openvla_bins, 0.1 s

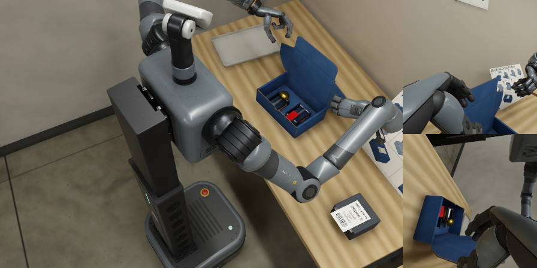R 525 -102 1450, 17 -29 94, -98 -13 13, 40, tips 17 18 123, 26 75 125, 6 75 124, -15 76 121. L 304 -375 1524, 32 91 25, -95 30 11, 40, tips 17 -18 124, 26 -75 125, 6 -75 125, -13 -40 66. Base. Camera 2219, -5 -54 -84

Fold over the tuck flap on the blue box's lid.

128 128 128 128 128 128 107 128 128 128 128 128 128 128 128 128 128 128 128 131 121 127 118 123 121 106 128 128 128 128 128 128 128 128 128 128 128 128 128 128 128
